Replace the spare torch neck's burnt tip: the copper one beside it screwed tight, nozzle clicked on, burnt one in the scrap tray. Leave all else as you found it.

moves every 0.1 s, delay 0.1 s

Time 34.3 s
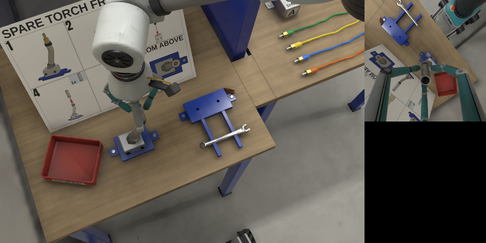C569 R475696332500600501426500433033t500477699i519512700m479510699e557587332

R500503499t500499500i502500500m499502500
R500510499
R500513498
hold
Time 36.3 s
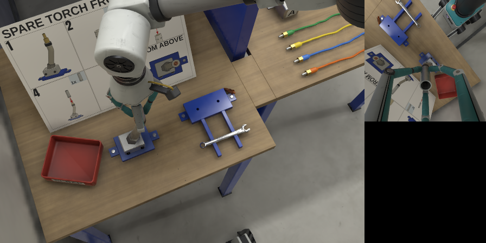C569 R475700332500600501426500433018t500485699i513508699m487509699e557590332

Rt500524491
hold
Rt500528489i465479482m533479482
Rt500526490i467480484m532479484
Rt500528489i465479482m533478482
R499496498t500533486i460476477m539475478
R499492498t500534485i458475475m541474476
R500489499500498500500
R501489500500496500500
R500489499500493500500
R498490497500492500500
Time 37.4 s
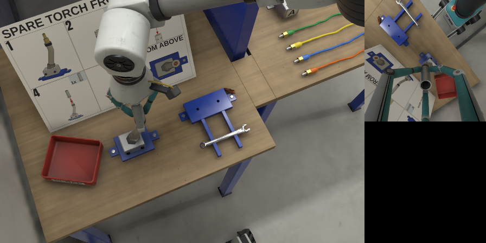C569 R475699332500600500427500432018t500485698i513508699m486509699e557589332

R498490497500491500500t500534485m542475476
R500490499500491500500
R500491500500491500500
R498491498501491500500
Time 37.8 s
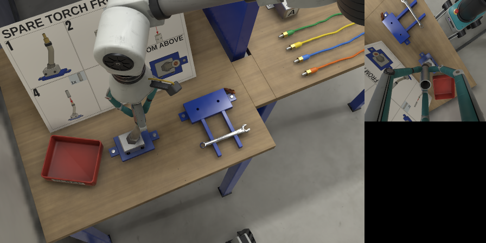C569 R476699332500600500434500425018t500485698i512509699m486508699e557589332

R498491498501491500500
R500492499501491500500
R500494499500491500500
R498497498500490500500
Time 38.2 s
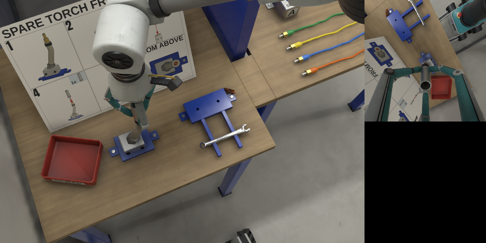C569 R475697332500600500441500419018t500485698i513508699m487509699e557588332

R498498498500490500500
R500499499500490500500
R501499500500491500500i457476476m540474476
R500499499500491500500
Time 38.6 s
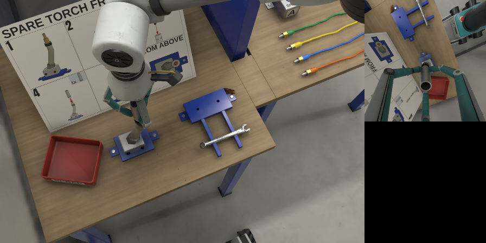C569 R475696332500600500450500414018t500486698i513508699m487509699e557588332

R499499498500492500500
hold
hold
hold
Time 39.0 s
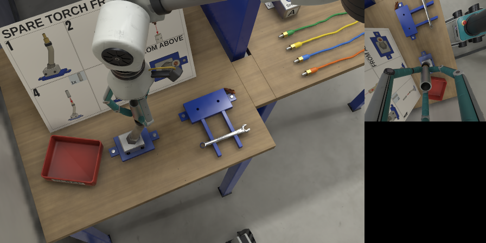C569 R475695332500600500457500410018t500486698i512509699m486509699e557588332

hold
R500496498t500531486i461477478m538476478
R500491498t500527489i466479482m533479482
R500491498t500524491i470482485m530481485
